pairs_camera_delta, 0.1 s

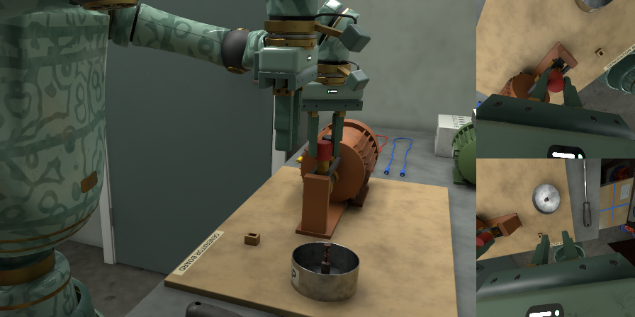R 66 -27 614, 0 96 30, -38 27 -88, 26. L 152 -16 814, -1 96 30, -99 2 -12, 29. Base. Camera 383, 1 -96 -29

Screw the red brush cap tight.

R: position x=+0 y=+0 z=+0 | L: position x=+1 y=+0 z=-1 rotation rx=-0.7 ry=+19.1 rz=+5.9 grip=-29 | base forward=+0 left=+0 turn_left=+0.0
